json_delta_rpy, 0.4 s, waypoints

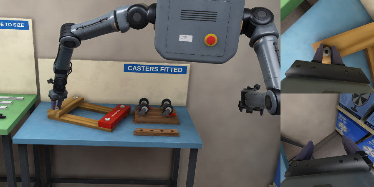R 315 -356 159, 71 -28 -65, -34 -94 4, 94. L 296 766 70, 25 29 -92, 76 -65 0, 27. Base. Camera -1250 47 761, 93 13 -34, 15 -99 5

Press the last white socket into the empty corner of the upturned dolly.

{"right": {"position": {"x": 0.0, "y": -0.4, "z": 0.1}}, "left": {"position": {"x": -0.4, "y": -0.9, "z": -0.9}, "rotation": {"roll": -0.5, "pitch": 0.4, "yaw": -0.7}, "grip": 0.77}, "base": {"forward": -0.1, "left": 0.3, "turn_left": -0.1}}
